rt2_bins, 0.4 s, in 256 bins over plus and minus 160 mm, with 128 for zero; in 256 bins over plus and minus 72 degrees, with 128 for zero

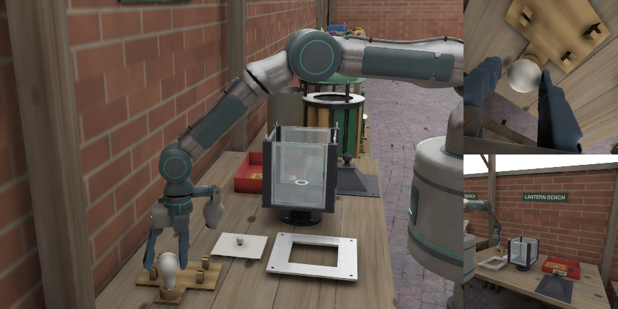R 671 299 90, 0 0 -100, -82 -57 0, 66. Base. Camera 169 1271 684, 34 -90 -29, -94 -35 -1

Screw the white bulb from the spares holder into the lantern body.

0 129 128 127 128 128 128 109 128 128 128
